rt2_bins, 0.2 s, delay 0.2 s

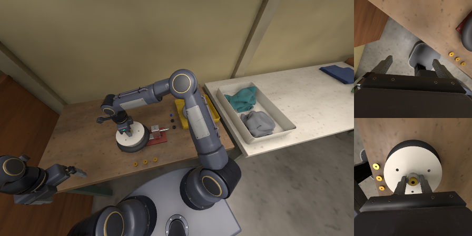R 455 95 920, 0 0 -100, 100 -4 0, 35. L 252 338 991, 0 0 -100, 36 -93 0, 110. Base. Camera 40 -27 1508, 55 -23 -80, -38 -92 0

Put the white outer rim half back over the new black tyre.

0 128 128 126 128 128 128 254 128 128 128 128 128 128 0 128 128 128
